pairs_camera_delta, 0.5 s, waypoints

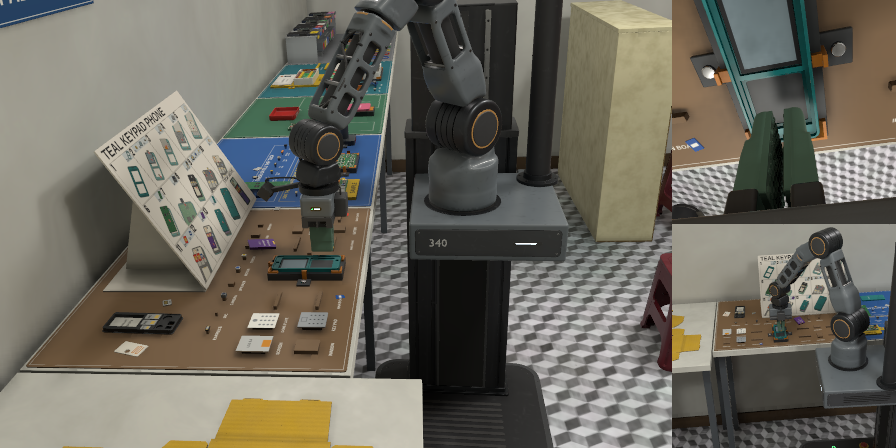R -24 34 1196, 5 91 41, 11 -41 90, 5. Base. Camera 580, -6 -91 -41

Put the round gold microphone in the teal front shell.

position x=+9 y=+15 z=+13 rotation rx=+0.1 ry=-0.1 rz=-0.3 grip=+1 | base forward=+0 left=+0 turn_left=+0.0
